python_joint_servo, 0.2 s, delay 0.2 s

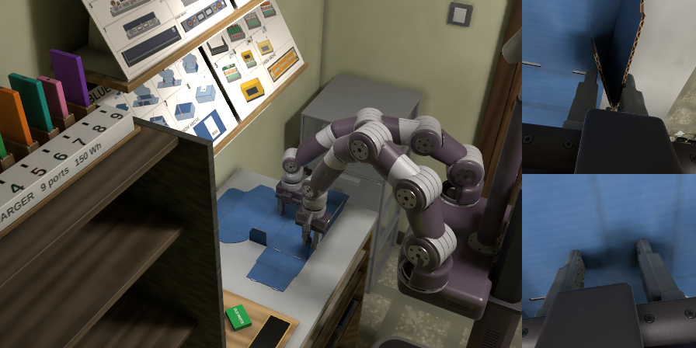R joints -17 55 19 59 0 48 -73, 555 -42 15, 0 0 -100, 100 0 0, 59. L joints -15 23 30 99 -1 28 -75, 418 98 61, 1 1 -100, -100 1 -1, 26. Torso joints 666. Base. Camera -89 1360 1347, 38 -70 -60, -88 -47 -1
right.servo_j([-0.289, 0.953, 0.325, 1.026, -0.001, 0.836, -1.277])
right.gripper.move(0.059)
left.servo_j([-0.254, 0.395, 0.515, 1.734, -0.017, 0.489, -1.308])
left.gripper.move(0.026)
torso.move(0.666)
base.move(0.000, 0.000, 0.000)

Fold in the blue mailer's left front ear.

right.servo_j([-0.289, 0.967, 0.333, 1.026, 0.000, 0.818, -1.278])
right.gripper.move(0.060)
left.servo_j([-0.285, 0.413, 0.512, 1.717, 0.005, 0.493, -1.297])
left.gripper.move(0.009)
torso.move(0.665)
